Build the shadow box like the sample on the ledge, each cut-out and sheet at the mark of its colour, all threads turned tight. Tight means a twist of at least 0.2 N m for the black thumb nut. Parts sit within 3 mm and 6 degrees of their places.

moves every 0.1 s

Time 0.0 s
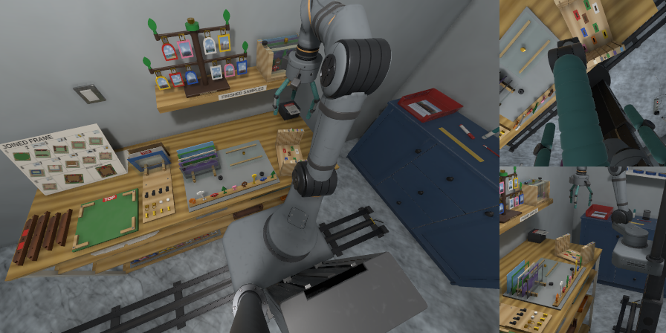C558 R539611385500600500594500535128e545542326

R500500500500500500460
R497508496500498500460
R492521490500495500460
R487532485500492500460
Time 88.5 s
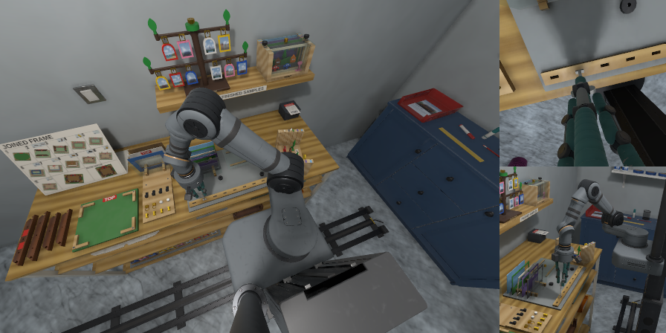C558 R439688328500600500564500577028e472565322

R500512500
R500504500500500501500
hold
R501499500500500500472
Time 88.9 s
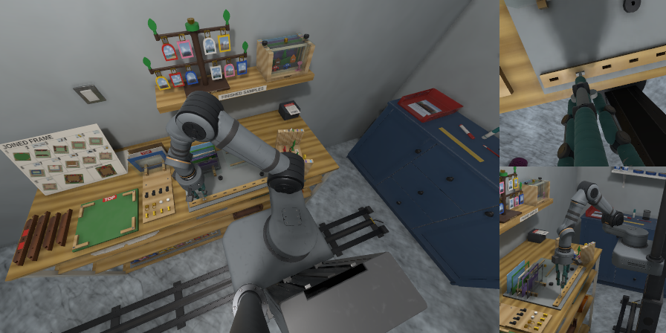C558 R439690328499600500564501577028e471567323

hold
R500500500
hold
hold
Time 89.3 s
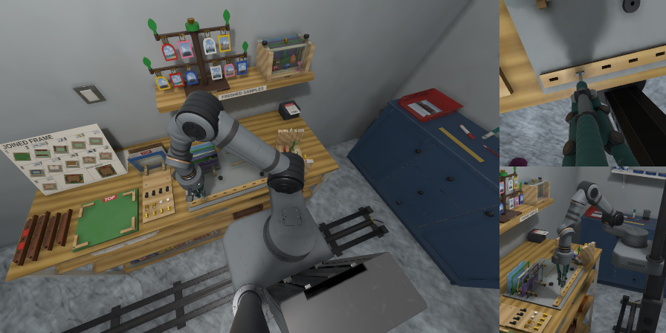C558 R439690328499600500564501577013e471567323

hold
hold
hold
hold
hold
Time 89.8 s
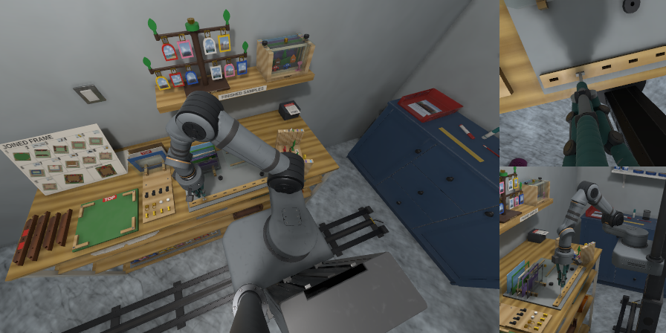C558 R439690328499600500564500577012e471567323

R500485500
R500469500
R501453500
R503443501
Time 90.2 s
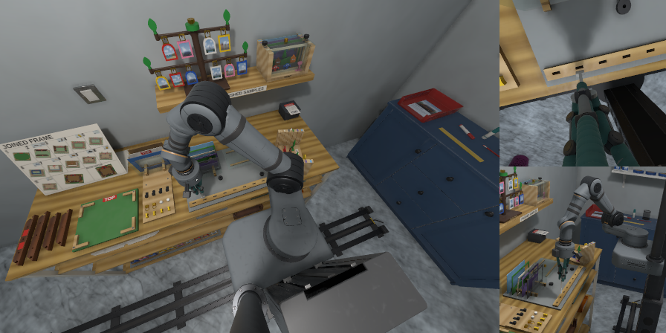C558 R439678328499600500564501577012e477559322

R509439505500503500500
R518443511501507500500
R533456519501513500500
R546469527501518500500
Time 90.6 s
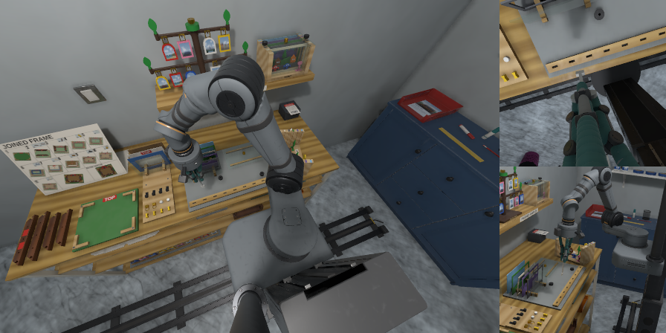C558 R444656331497600501569501572012e496547320

R554484531500521501500
R556495532500522501500
R556500532501522502500
R555501532501522502500
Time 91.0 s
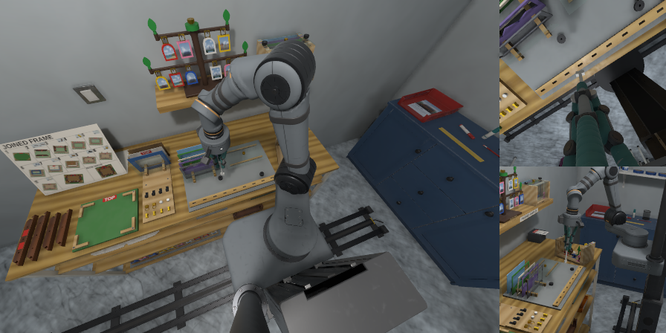C558 R470650346495600503590504543012e516543322

R556501532501521502500
R556501533501522502500
R556500532501522502500
R556500532500522502500e532502502
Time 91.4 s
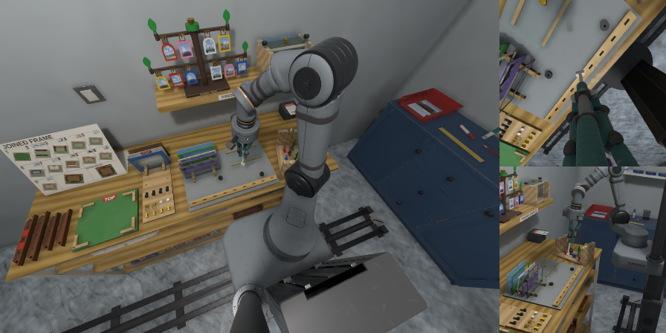C558 R494650360492600505599508512012e532542322

R556500532500522502500
R556501532500522503500
R556501533501521503500
R556501533500521503500
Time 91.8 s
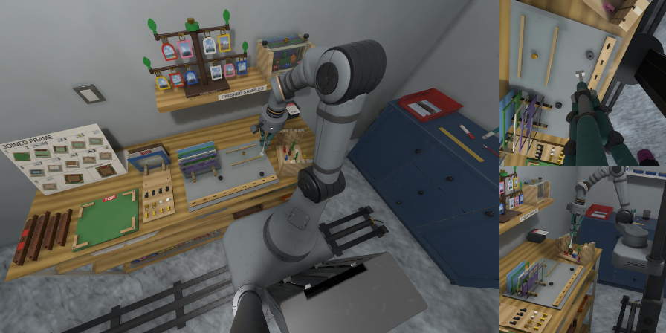C558 R518650375489599508597513479012e544543325

R555500531500521503500
R555500531500522503500
R556501532500522503500
R556501533499521503500
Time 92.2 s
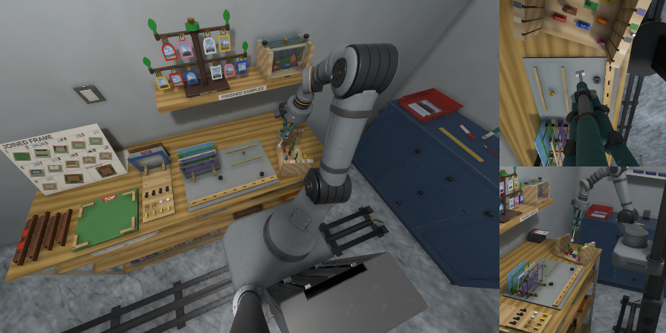C558 R542650389486599510584517449012e554546332

R555501532499521504500
R555502532500522504500
R553511531500521504500
R548523528499519503500
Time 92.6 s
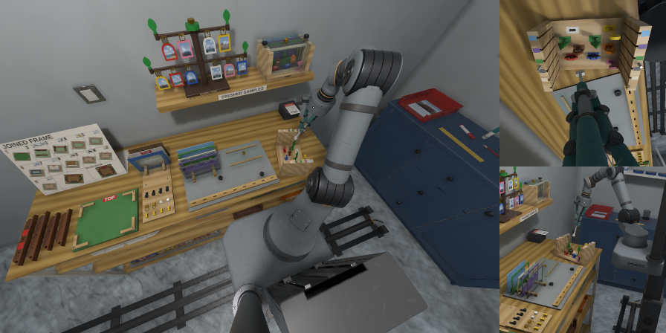C558 R563651401483598512565520427012e566554343

R533540520500513502500
R518554513501507501500
R506558505501503500500e513529519
R501555501
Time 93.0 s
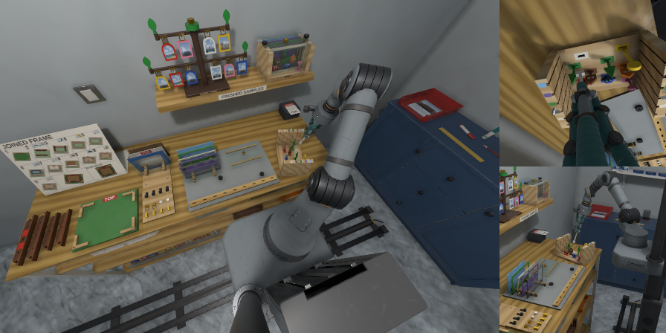C558 R576670409481597513551521417012e575567354

R499543500501500499500
R498531500
R497517499
hold
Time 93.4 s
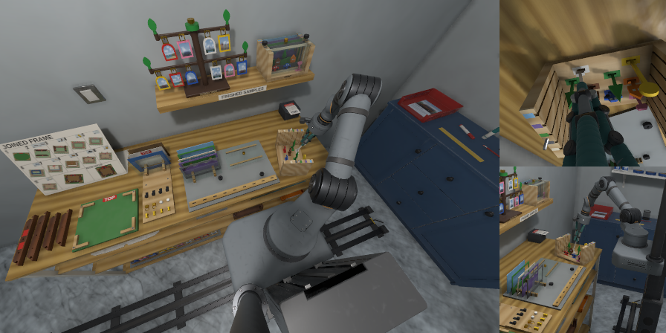C558 R576687409482597514551521417012e577575358

hold
hold
hold
hold
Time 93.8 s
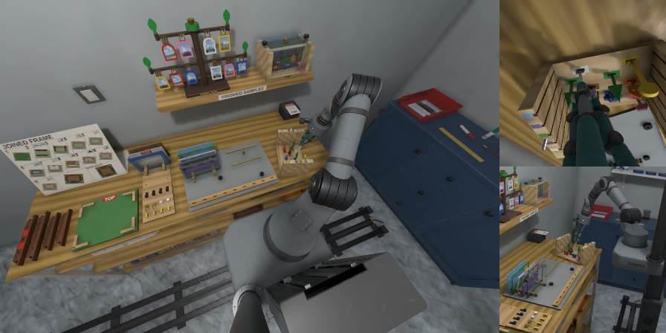C558 R576688409482597514551521417011e577575358

R499500501
R499500501
hold
hold
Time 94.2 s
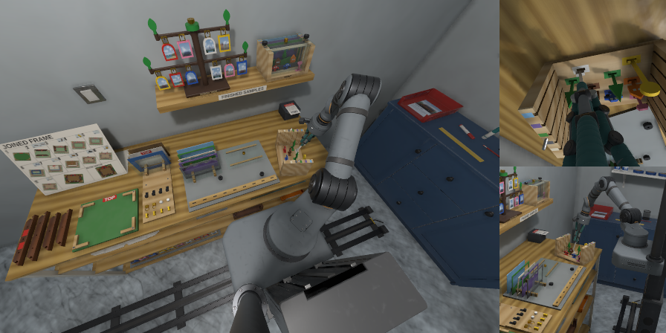C558 R576688409482597514551521417011e577575358

hold
R500501500
R500503500500500499500
R500503501
R499502500
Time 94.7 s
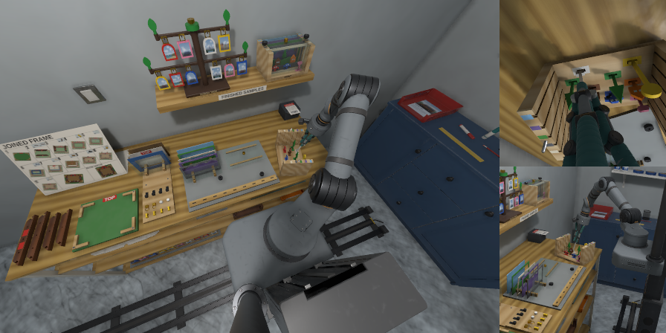C558 R576689409483598514551521417011e576575359

R501501500
R503501500
R504501499
R503501499
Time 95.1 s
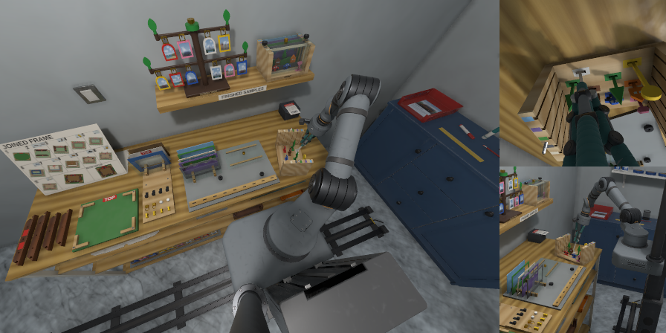C558 R577689409483597514551521417011e577576359

R502501498
R501501497
R500501497
R498500498500500497500
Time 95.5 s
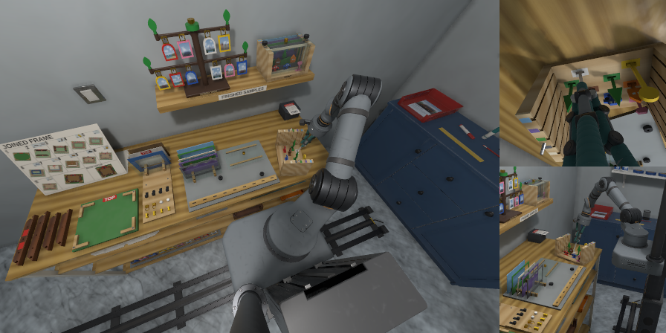C558 R577689408483597515551522417011e577575358

R496501500498500495500
R494502502497500494500
R496503502498500496500
hold
